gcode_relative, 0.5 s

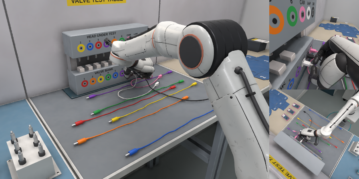R 878 -164 899, 55 -7 -84, 14 -98 17, 0, tips 25 53 154, 26 80 157, 9 62 103, -14 58 90, -30 55 83. Base. Camera 36 313 1312, 77 -45 -45, -49 -87 1

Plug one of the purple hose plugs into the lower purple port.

G91 G1 X-47.7 Y-2.3 Z44.0
M100 (thumb) -0.5 1.3 0.2
M100 (ring) 0.0 -0.1 3.8
M100 (little) -0.5 -0.1 1.2
